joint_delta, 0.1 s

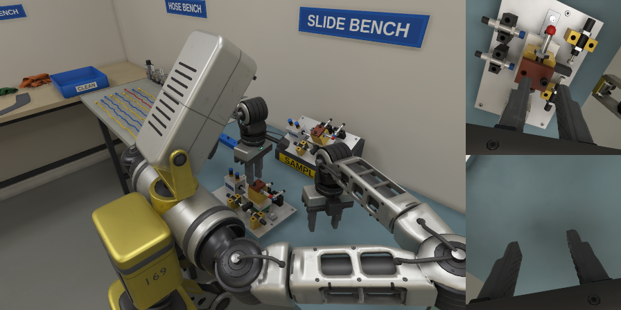R joints 112 53 -97 126 -74 90 14, 340 -180 87, 0 0 -100, 85 -53 0, 50. L joints 102 21 -74 117 -70 103 -160, 295 34 144, 0 1 -100, -99 -17 0, 28. Torso joints 323. Base. Camera -136 -461 659, 49 67 -55, 78 -62 -6

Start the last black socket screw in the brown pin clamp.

R500500500500501500500500 L530547497492528507592500 B500500500
